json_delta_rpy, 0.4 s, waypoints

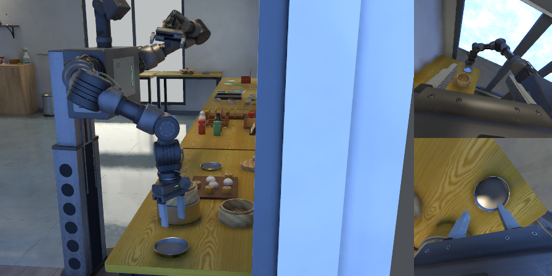R 494 -529 829, 7 -4 -100, -45 -89 0, 63. L 324 -7 1335, 17 -94 -29, -97 -22 14, 110. Camera 838 -1639 1382, -20 95 -25, 98 21 0

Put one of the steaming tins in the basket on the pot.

{"right": {"position": {"x": 0.9, "y": -32.5, "z": -31.4}, "rotation": {"roll": 1.9, "pitch": 4.3, "yaw": 1.2}}, "left": {"position": {"x": 0.4, "y": -0.2, "z": -0.2}, "rotation": {"roll": 0.0, "pitch": 0.0, "yaw": -0.1}}}
